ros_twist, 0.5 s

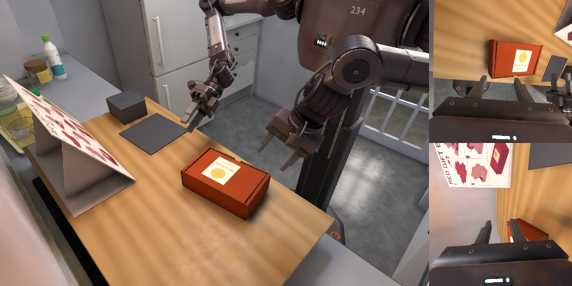R 520 -231 225, 90 18 -40, -39 -8 -92, 40. L 491 63 261, 8 -37 -93, 17 -91 38, 60. Camera 938 313 711, -54 -55 -64, -71 70 -1

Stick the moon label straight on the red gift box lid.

right_twist: {linear: {x: 0.004, y: -0.026, z: 0.003}, angular: {x: -0.02, y: 0.03, z: 0.00}}
right_gripper: {position: 0.040}
left_twist: {linear: {x: -0.006, y: 0.036, z: 0.011}, angular: {x: 0.00, y: 0.00, z: 0.00}}
left_gripper: {position: 0.060}
